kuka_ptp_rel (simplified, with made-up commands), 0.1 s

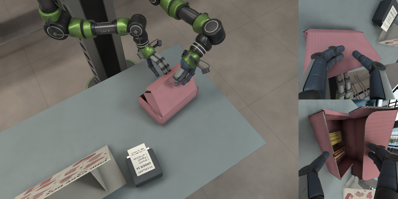R joints -45 -8 105 -11 -85 43, 460 18 136, 83 2 -55, 55 2 83, 97, tips 0 -57 146, 12 57 146, -12 57 146. L joints -5 19 81 64 -89 102, 582 14 198, 0 -42 -91, 1 -91 42, 20, tips 0 19 146, 12 -17 146, -12 -19 147. Torso joints 728. Base. Camera 927 -395 1004, -40 28 -87, 64 77 -4

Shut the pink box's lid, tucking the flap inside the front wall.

R: PTP_REL {A1 -0.48, A2 -0.20, A3 -1.06, A4 -1.68, A5 2.48, A6 1.10}
R: GRIP(96.0)
L: GRIP(20.2)
